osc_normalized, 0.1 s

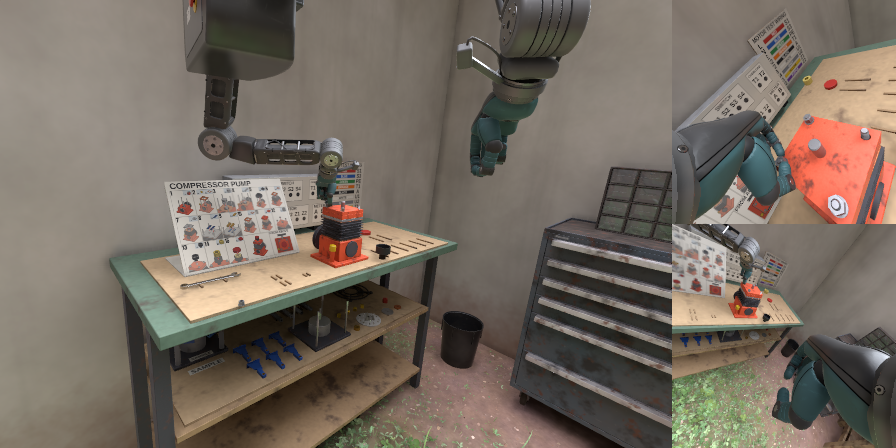R 295 -380 382, 0 1 -100, 65 76 0, 7, tips 17 31 106, 18 62 107, 7 44 74, -10 40 66. L 376 286 198, 1 0 -100, -31 -95 0, 3, tips 18 -34 106, 18 -59 107, 7 -43 67, -10 -41 59. Base. Camera -175 -735 425, 49 84 -24, 87 -49 6

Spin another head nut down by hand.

[0.000, 0.000, 0.000, 0.000, 0.000, 0.000, 0.87, 0.000, 0.000, 0.000, 0.000, 0.000, 0.000, 0.000, 0.000, 0.000, 0.000, 0.000, 0.000, 0.001, 0.000, -0.002, -0.002, 0.018, -0.332, 1.00, 0.000, 0.000, 0.000, 0.000, 0.008, 0.001, 0.000, 0.000, 0.000, 0.000, 0.000, 0.000, 0.000, 0.000, 0.000]
